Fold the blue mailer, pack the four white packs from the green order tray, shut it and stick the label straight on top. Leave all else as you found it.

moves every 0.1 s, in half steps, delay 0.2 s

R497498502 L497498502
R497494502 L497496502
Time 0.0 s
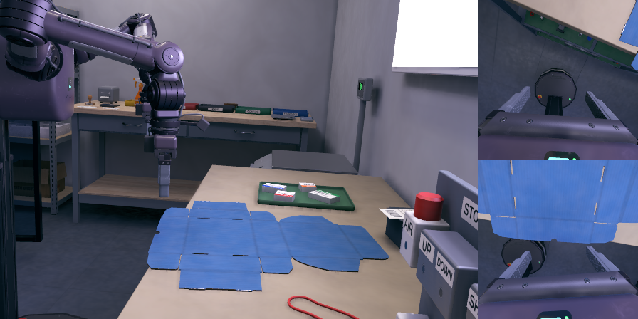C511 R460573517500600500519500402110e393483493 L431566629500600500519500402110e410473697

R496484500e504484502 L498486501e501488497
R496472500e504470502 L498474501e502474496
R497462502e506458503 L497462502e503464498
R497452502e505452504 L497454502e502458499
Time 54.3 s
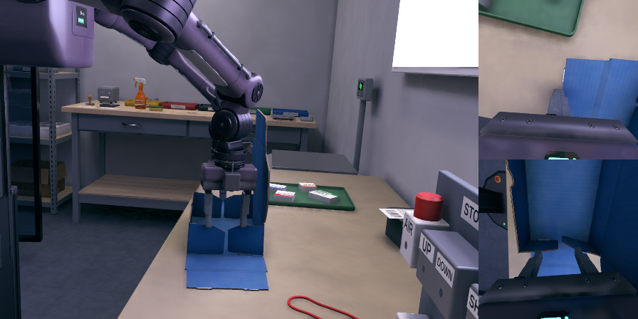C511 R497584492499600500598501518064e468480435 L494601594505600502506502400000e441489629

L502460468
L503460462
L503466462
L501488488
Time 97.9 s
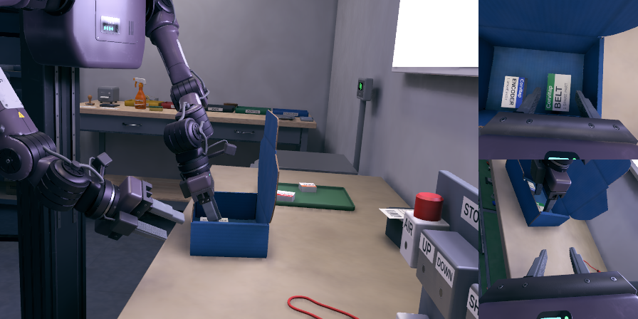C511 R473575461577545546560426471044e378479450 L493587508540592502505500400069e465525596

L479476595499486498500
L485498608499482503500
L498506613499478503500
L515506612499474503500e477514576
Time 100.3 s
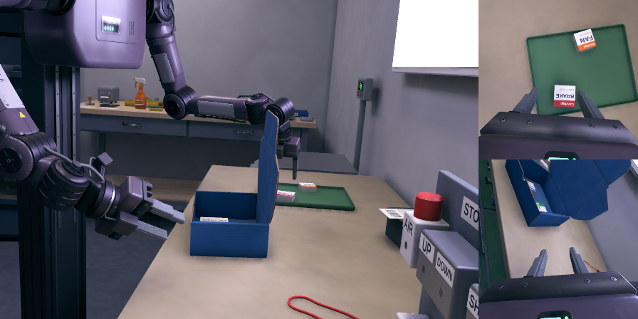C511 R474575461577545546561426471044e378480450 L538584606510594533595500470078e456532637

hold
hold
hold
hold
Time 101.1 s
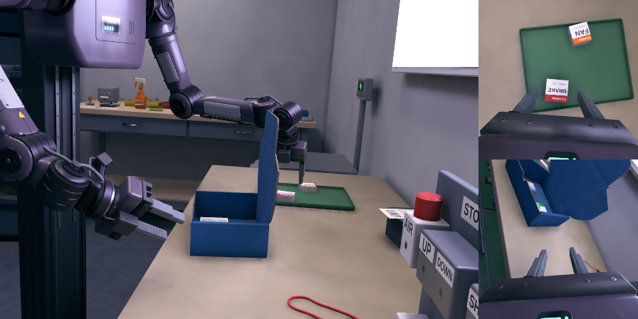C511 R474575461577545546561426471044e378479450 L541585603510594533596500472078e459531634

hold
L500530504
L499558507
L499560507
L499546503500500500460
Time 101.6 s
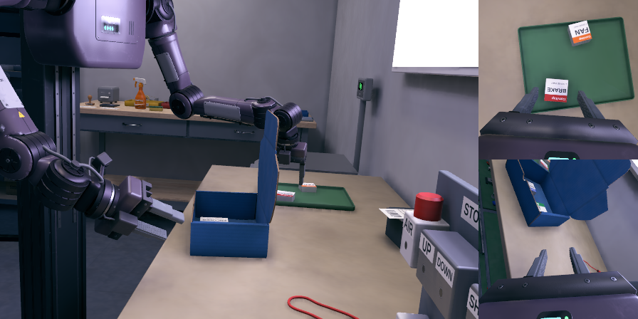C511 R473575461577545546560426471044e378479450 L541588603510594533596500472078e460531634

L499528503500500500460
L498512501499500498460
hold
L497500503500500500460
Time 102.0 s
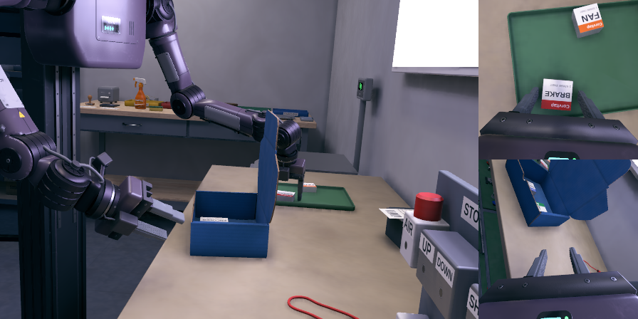C511 R474575461577545546561426471044e378479450 L541598603509594533596501472078e460531633

L499498503500500500460
L499498503498500501490
L499498503498500501490
L499498503500500500490
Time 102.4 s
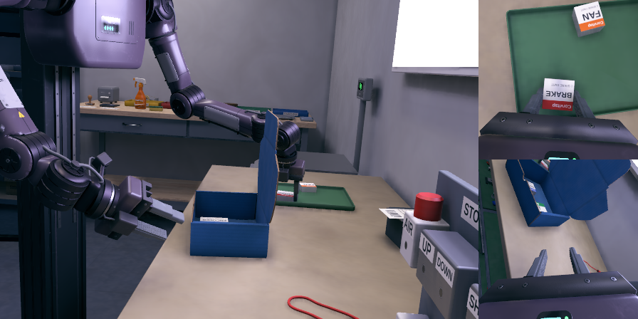C511 R473575461577545546560426471044e378479450 L541599603510594533596500472055e460531633

hold
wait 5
L496498502
hold
hold
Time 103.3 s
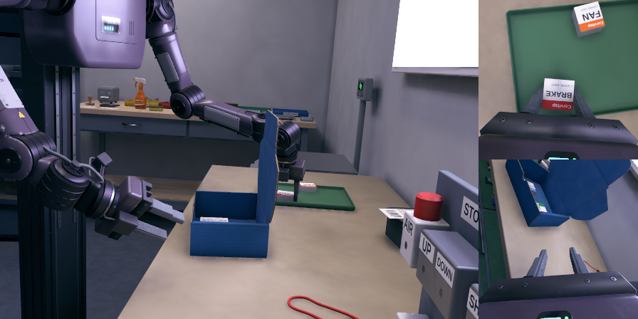C511 R473575461577545546560426471044e378479450 L541599603510594533596500472055e460531633

L499498503
hold
L499494503
L499468503
L497440503
L492418510502506499500
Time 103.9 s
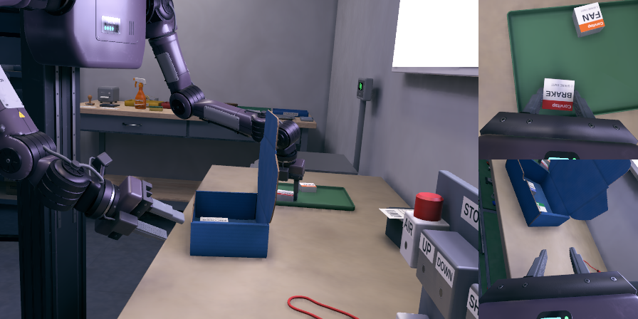C511 R473575461577545546561426471044e378479450 L541597603510594533596500472055e460531633

L487406519502512499500
L480404529504520498500
L472410536505530498500e466506526
L467420534505536496500e458506523
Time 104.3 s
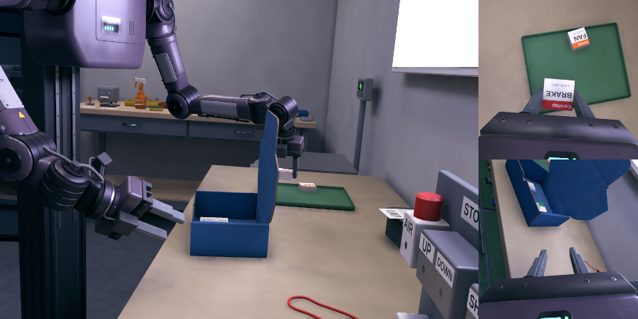C511 R473575461577545546560426471044e378479450 L539579606513594533594499465055e457532637

L462428523505536496500e459504521
L454444501504534498500e461504511
L446462478503534501500e461506502
L439480453501534502500
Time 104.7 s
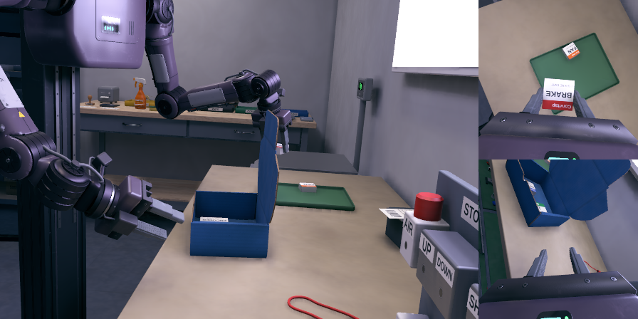C511 R473575461577545546560426471044e378479450 L531561611525592531581498442055e447533643

L436496435498534505500
L432504427498534505500
L433508423497532503500
L435510419495532504500
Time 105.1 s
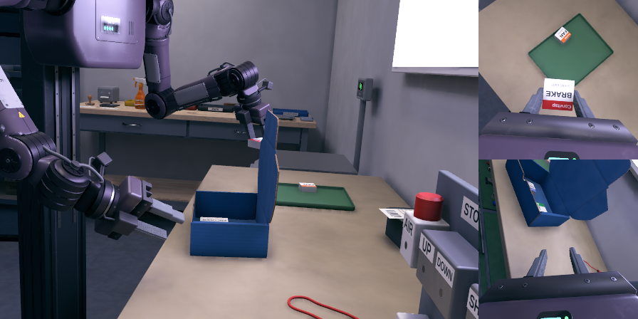C511 R473575461577545546560426471044e378480450 L518558599530593524563500422055e438534644

L443514416496534506500
L452516412496536506500e506508469
L464520409497534503500e515508465
L478524407499528498500
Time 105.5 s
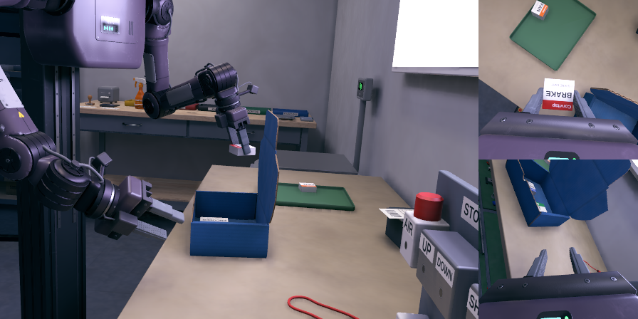C511 R473575461577545546560426471044e378480450 L504561580532594514541500409055e436534643

L492528405499524494500
L506530405500520491500
L517532407502518490500
L527534409502516490500
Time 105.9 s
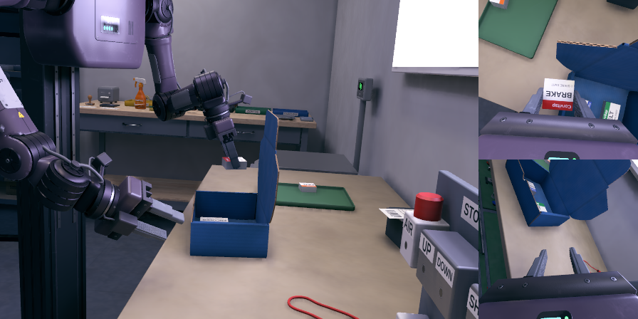C511 R473575461577545546560426471044e378480450 L500567559536593507520499402055e445535637

L532534415500516491500
L529526432499512492500
L520518452498508495500
L511508475498506496500
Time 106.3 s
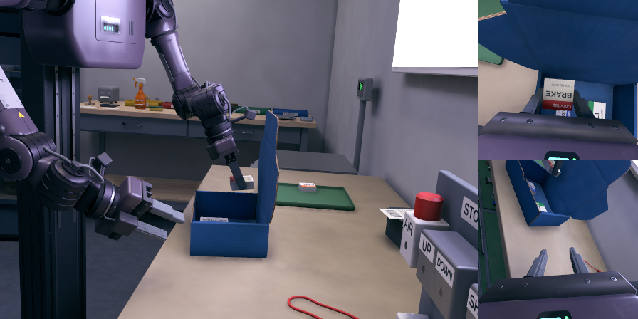C511 R474575461577545546561426471044e378479450 L506575539543590504508501400055e462531625

hold
hold
hold
hold
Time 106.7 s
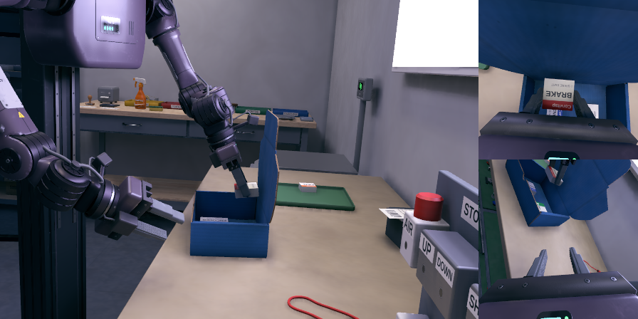C511 R473575461577545546560426471044e378479450 L508576534546589502505500400055e468529621

hold
L499530503501498506500
L499562503499498512500
L499578503498500514500
L499580503498500516500
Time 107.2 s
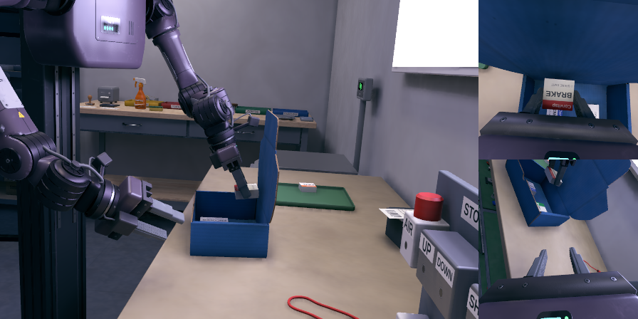C511 R473575461577545546560426471044e378479450 L509579534544590503505501400055e467529620

L499566503499500512500
L499542503497500503515
L499520503
L497508503500500500500
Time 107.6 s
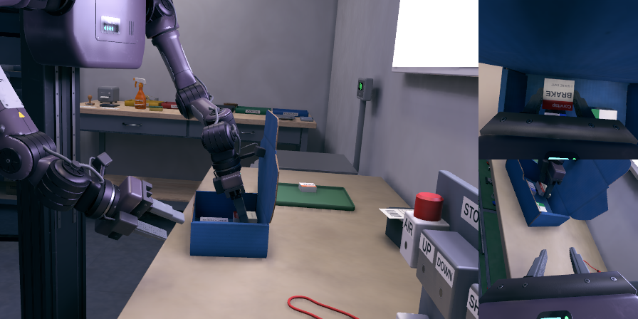C511 R473575461577545546561426471044e378479450 L509596534534594503506501400055e466529618

hold
L499502503
hold
L499498503
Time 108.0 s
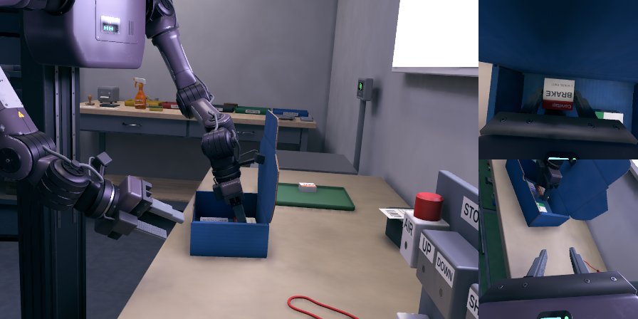C511 R473575461577545546560426471044e378479450 L508599534534594502506500400068e466529617

hold
hold
hold
L499468503500500496500
L497434503500500489500
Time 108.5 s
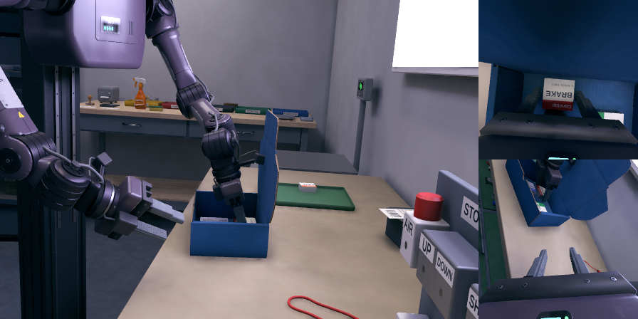C511 R473575461577545546560426471044e378479450 L509599534534594502506500400070e466529617

L495410502500500485500
L493400508502500484503
L488416527501490488500
L483444549502478490500
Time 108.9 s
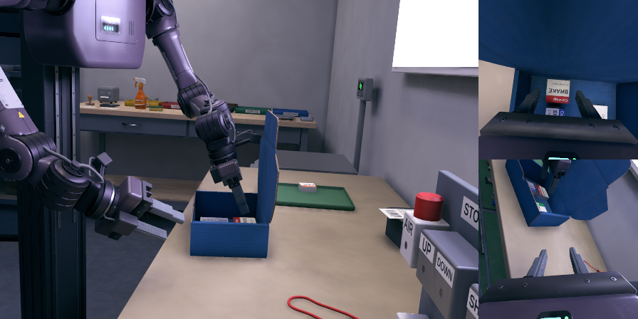C511 R473575461577545546560426471044e378479450 L508584534542591502505500400070e467529621

L477474567502470495500e484508529
L476494579502464499500
L474504584500460500500
L476504583500460500500
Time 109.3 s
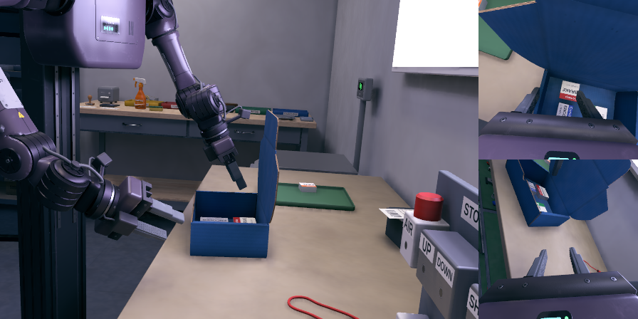C511 R473575461577545546560426471044e378479450 L504574545546588510523500403073e465530627

L483504580500462500500
L493506578500462500500
L506506583500462500500
L521508587500464500500
